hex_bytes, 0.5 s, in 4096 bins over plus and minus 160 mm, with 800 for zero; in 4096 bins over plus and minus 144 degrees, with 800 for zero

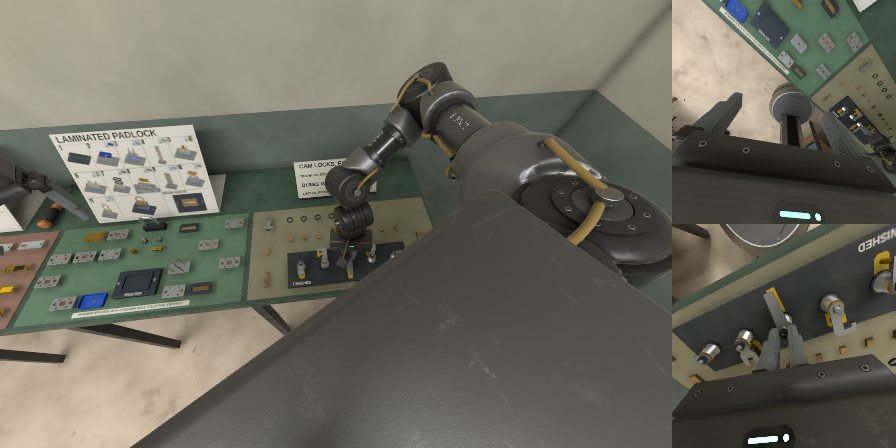R 40 679 318, 0 100 0, -100 0 6, 12. L -477 338 202, 0 100 0, 81 0 58, 110. Head -36 58. Camera 744, 0 85 53, 100 0 0

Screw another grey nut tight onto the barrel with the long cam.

7F980A836800800800FF9800800800800800800000800800
